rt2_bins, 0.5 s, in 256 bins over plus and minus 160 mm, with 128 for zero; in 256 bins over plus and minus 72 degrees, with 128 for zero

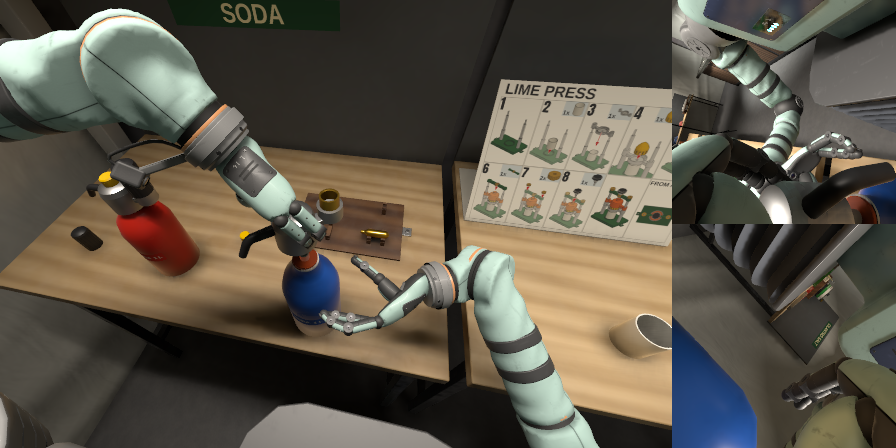R 331 58 175, 24 97 0, -97 24 0, 81, tips 13 -10 103, 17 85 105, 3 89 105. L 346 121 287, 28 -15 -95, 48 88 1, 44, tips 14 -9 105, 18 -66 105, 3 -65 105. Base. Head 12 43. Camera 151 18 558, 60 15 -78, 21 -98 -3

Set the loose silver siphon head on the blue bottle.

0 128 128 128 128 128 128 0 128 128 128 128 128 128 128 128 128 126 127 117 128 128 128 162 127 128 128 128 128 128 128 128 128 128 128 128 128 128
